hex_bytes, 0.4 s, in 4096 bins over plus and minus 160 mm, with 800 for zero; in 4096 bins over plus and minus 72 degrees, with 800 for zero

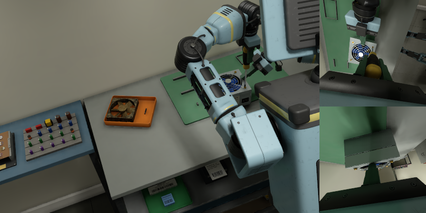R 232 1122 1232, -78 59 -20, 24 0 -97, 0. L 233 967 1175, 1 100 0, 26 0 -97, 31. Base. Camera 1235, -9 71 69, 99 13 0

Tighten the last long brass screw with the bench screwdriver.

800800800800800800FFF7EC7CF8007FF8032BBFFF800800800
